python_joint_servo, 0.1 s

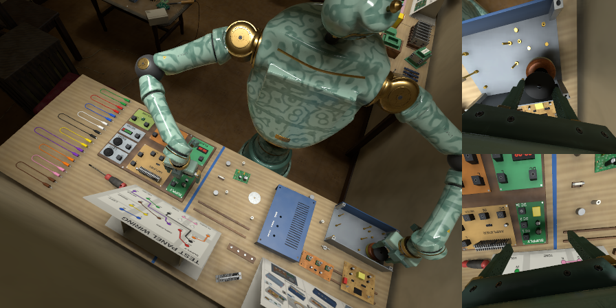R joints 56 62 -75 110 95 -93 75, 394 -313 130, 0 1 -100, 0 100 1, 110. L joints 38 74 -59 86 98 -71 -3, 392 507 88, 6 -3 -100, 55 84 1, 55. Torso joints 399. Base. Camera 691 -104 1034, -45 -7 -89, -33 94 10
right.servo_j([0.981, 1.085, -1.310, 1.921, 1.655, -1.619, 1.317])
right.gripper.move(0.110)
left.servo_j([0.655, 1.291, -1.034, 1.501, 1.716, -1.246, -0.057])
left.gripper.move(0.055)
torso.move(0.399)
base.move(0.000, 0.000, 0.000)

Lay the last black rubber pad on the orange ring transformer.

left.servo_j([0.633, 1.311, -1.036, 1.506, 1.719, -1.217, -0.087])
left.gripper.move(0.052)
